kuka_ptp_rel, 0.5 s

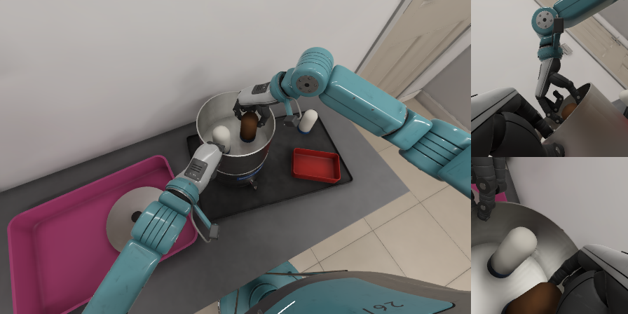R joints 56 20 -52 84 51 -69 1, 544 -51 224, 0 -1 -100, 69 72 0, 26, tips 14 20 124, 15 76 125, 6 45 63. L joints 17 37 -39 120 23 -31 16, 457 63 240, 46 -40 -79, -60 52 -61, 0, tips 16 -40 123, 16 -55 125, 7 -44 65. Torso joints 425. Base. Camera 227 112 707, 41 -16 -90, -32 -95 2

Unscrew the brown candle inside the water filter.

R: PTP_REL {A1 8.25, A2 -6.72, A3 0.20, A4 -24.04, A5 25.48, A6 -9.07, A7 -51.35}
R: GRIP(10.3)
R: SET_thumb({thumb_x -0.9, thumb_y -5.7, thumb_z 2.0})
R: SET_index({index_x -1.3, index_y 8.3, index_z 2.8})
L: PTP_REL {A1 -0.03, A2 -0.03, A3 0.01, A4 0.05, A5 -0.05, A6 -0.06, A7 0.00}
L: SET_middle({middle_x 0.1, middle_y -1.1, middle_z -1.5})
